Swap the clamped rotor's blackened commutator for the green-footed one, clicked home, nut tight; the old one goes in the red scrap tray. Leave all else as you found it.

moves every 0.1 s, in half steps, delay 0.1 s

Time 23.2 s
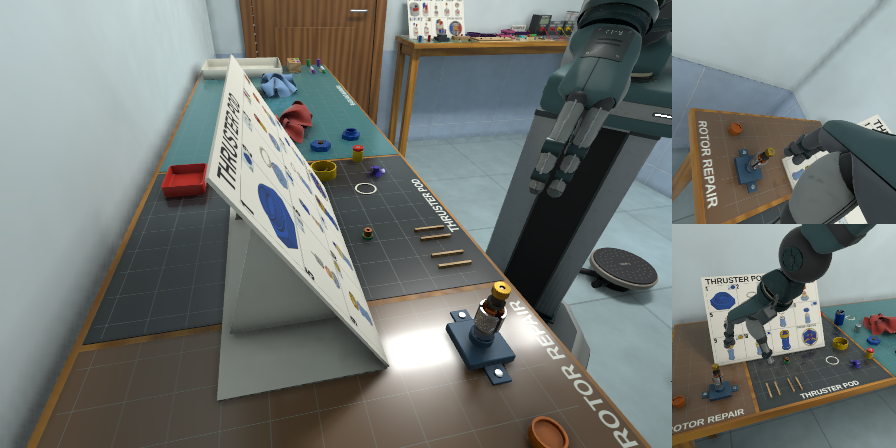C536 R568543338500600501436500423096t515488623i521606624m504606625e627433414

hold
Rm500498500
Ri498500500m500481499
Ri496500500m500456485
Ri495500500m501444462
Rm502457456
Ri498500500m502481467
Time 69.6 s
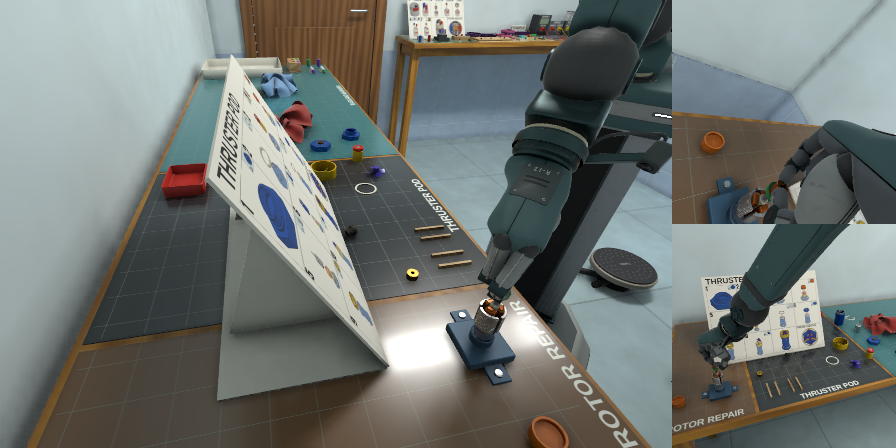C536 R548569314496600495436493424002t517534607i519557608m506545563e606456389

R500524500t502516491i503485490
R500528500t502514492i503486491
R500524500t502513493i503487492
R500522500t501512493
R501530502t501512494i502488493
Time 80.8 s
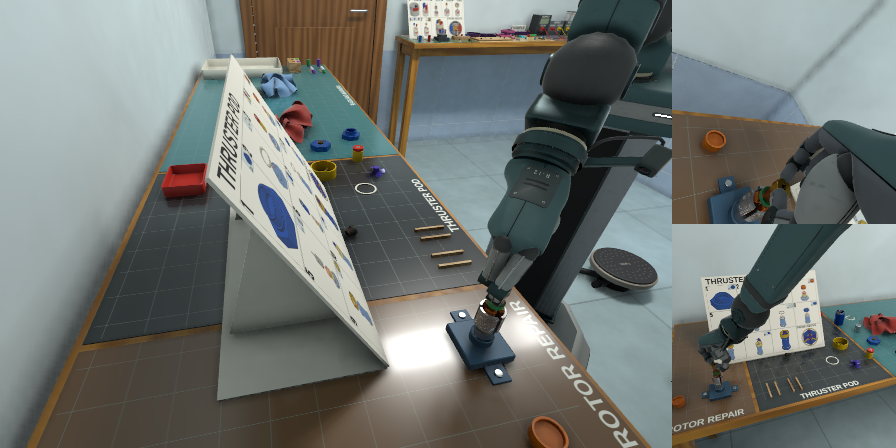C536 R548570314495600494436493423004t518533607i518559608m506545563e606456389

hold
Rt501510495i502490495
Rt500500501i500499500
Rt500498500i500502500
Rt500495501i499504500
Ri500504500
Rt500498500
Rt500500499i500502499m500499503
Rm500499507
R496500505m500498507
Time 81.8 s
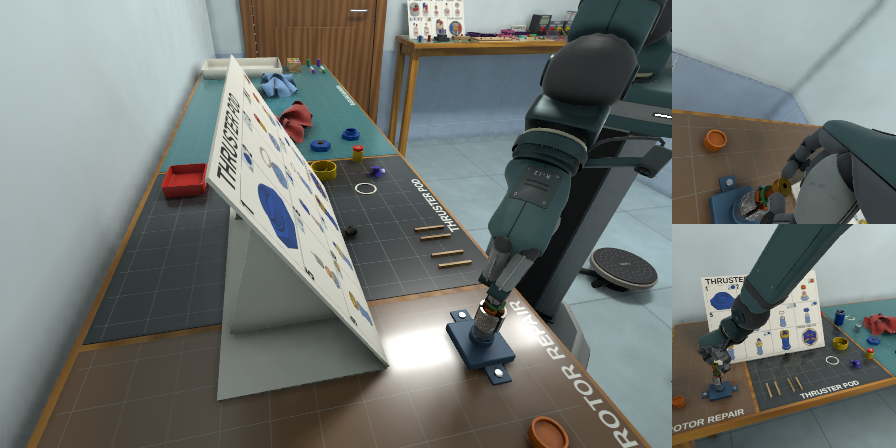C536 R549570314495600494436493423011t518529607i518564608m506545563e606456389

R490502510500502500500m500499507
R486502517500504500500m500500505
R487502518500504500500
R492502518500504500500m500501502
R499500519
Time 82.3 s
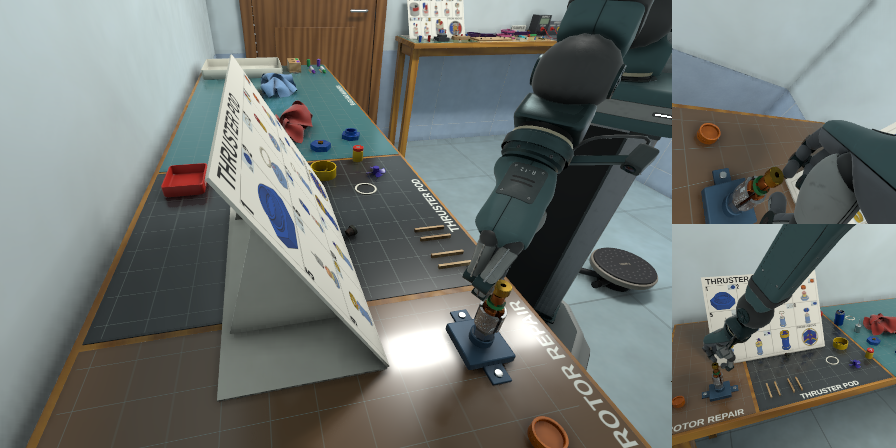C536 R546570317495600494434493425010t518529607i518565608m506543573e605456390

R501500513500502500500
R501500506
hold
hold
R498500483500498500500
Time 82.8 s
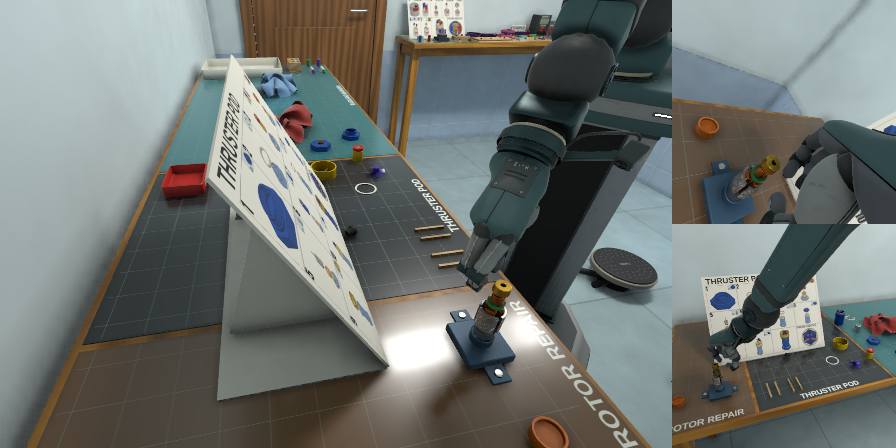C536 R546570320495600494433493426010t518529606i518565608m506544574e605455391

R499500464500496500500
R507500450500494500500
R515500448500492500500
R519498460500492500500
R517502477t500503498
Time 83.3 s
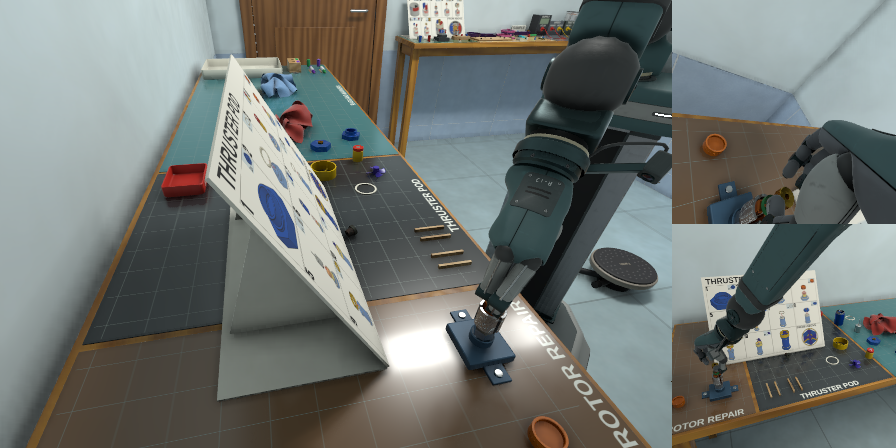C536 R548570310495600494437493423013t518527608i518565608m506544574e605458387

R517502514
R513496541498502501500
R499498553500506500500
R488502552500508500500
R478504544502508499500i500496499
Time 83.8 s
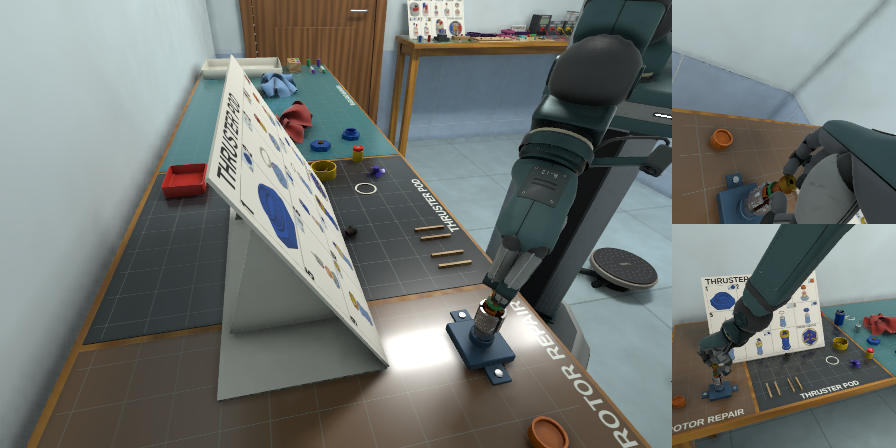C536 R550570316495600494436492424013t518530606i517570609m506544574e607455389

R478502526502506499500i501491498
R483500489500502500500i501494498
R489502458500498500500i500499499
R500500445500494500500i500501500
R514498447500492500500
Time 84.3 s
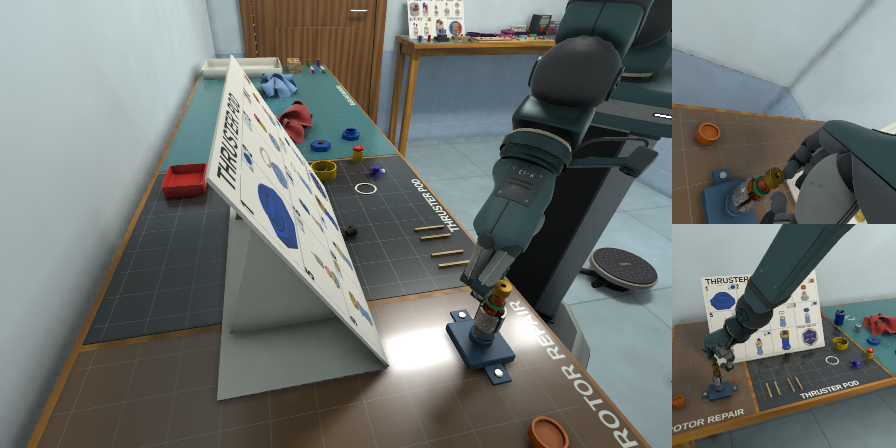C536 R546571315496600495435493425010t517529606i518564607m507544574e605456389

R522498461498492501500
R519500476
R516502512
R511498542500502500500
R499498553500506500500
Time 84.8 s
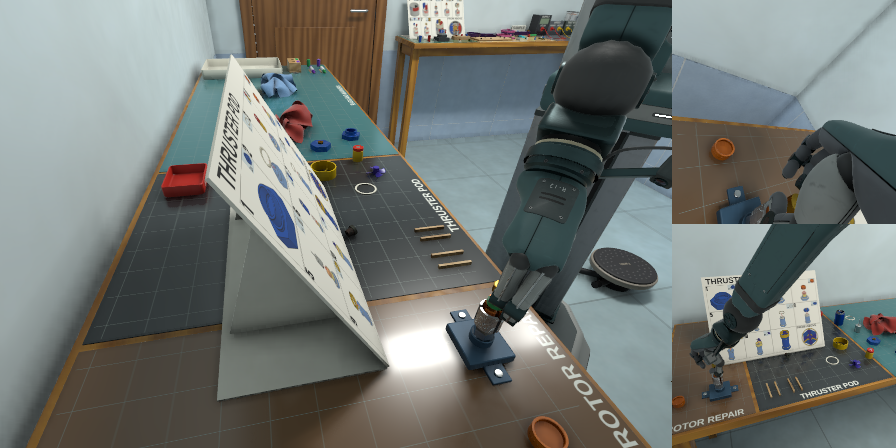C536 R551571311496600494438493422010t518529606i518565608m507544574e606458386

R488500552500508500500
R478502544502508499500i500496499
R476502527502506499500i500491497
R483500489500500500500i501493498
R489502458500496500500i500499500
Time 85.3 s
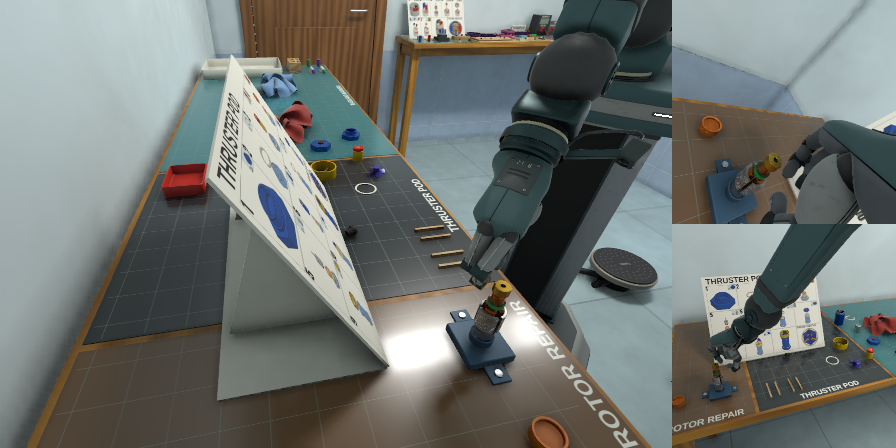C536 R547570320495600495434493426010t518529606i518564607m507544574e605454391

R500502445500494500500
R512500448500492500500
R519498460498492501500
R519500476
R516502512t500502499
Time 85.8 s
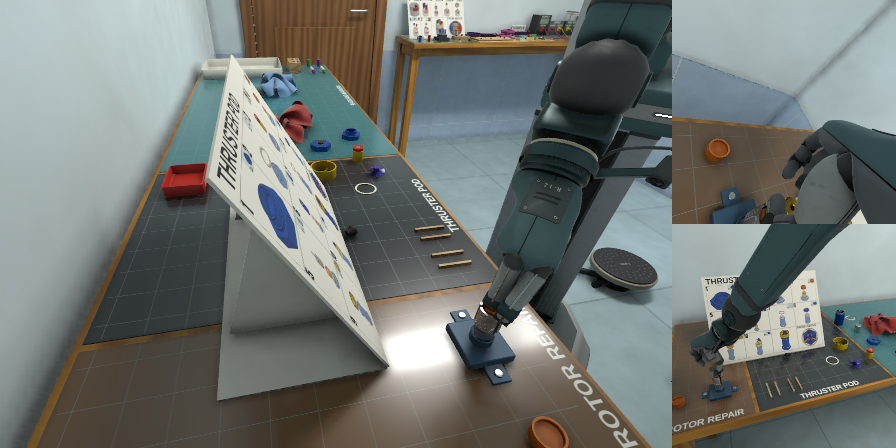C536 R549571308495600495438493422010t518529607i518564608m507544574e606459386

R511498542500502500500
R499498553500506500500
R488502552500508500500
R478504544502508499500
R478502526501506497500t500499500i501492497
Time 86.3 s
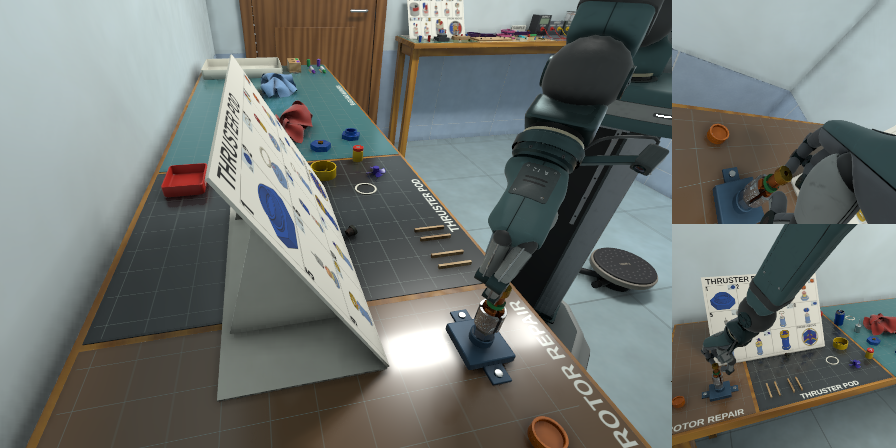C536 R549571318495600494435492424013t518530606i517571610m507544574e606455390

R484498488500502500500i501495498
R489502458500496500500i500499499
R500502445500494500500
R512500448500492500500i500501500
R520496462498492501500t501502500
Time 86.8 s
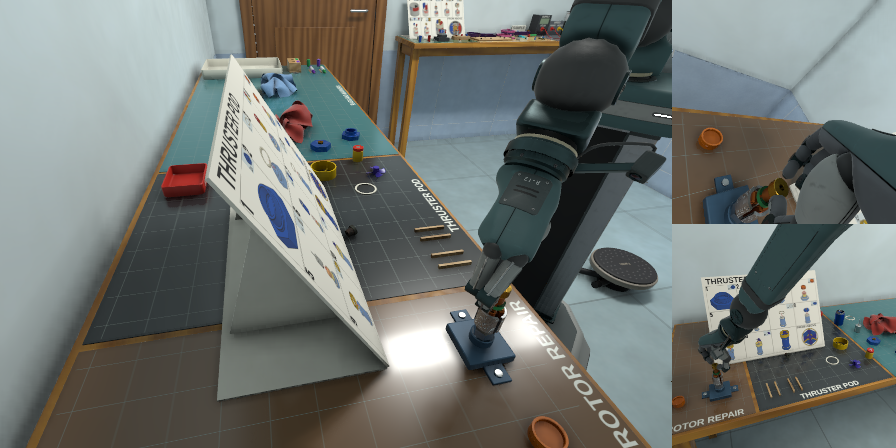C536 R547571313496600495436494423012t516527607i518564607m507544574e604458388

R519500476
R516502512
R511498542500502500500
R500498555500506500500
R489502554500508500500
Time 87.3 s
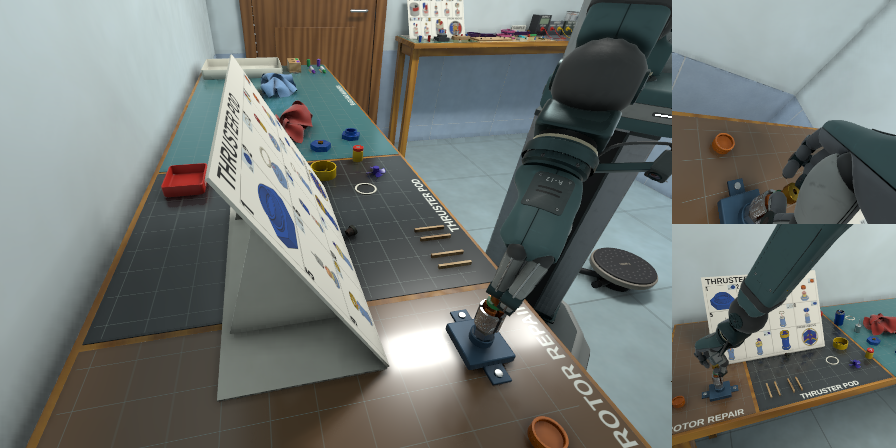C536 R551571314495600494437493423010t518529607i518565607m507544574e607456388

R477504542502508499500i500496499
R477502524502506499500i501491498
R484500488500502500500i501494499
R489502460500498500500i500499500
R501500447500494500500
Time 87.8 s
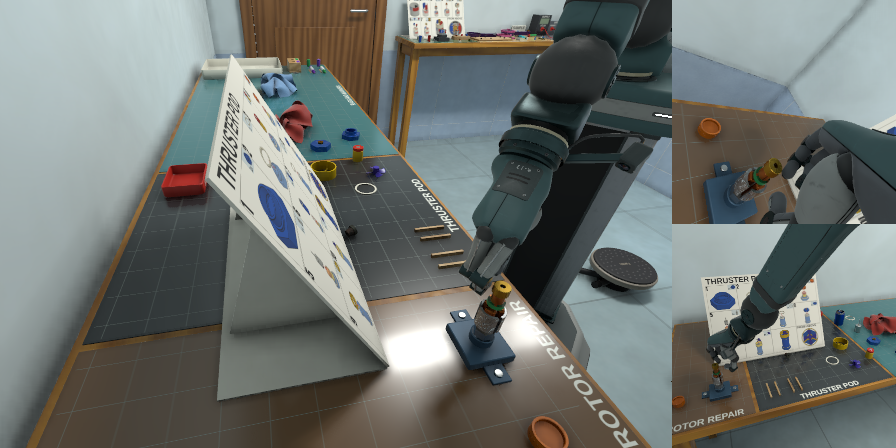C536 R546571318496600495434493425009t518530607i518563608m507544574e605455390

R512498448500492500500
R520498462500492500500
R519500476
R516502512t500503498
R511498542498502501500t500501499
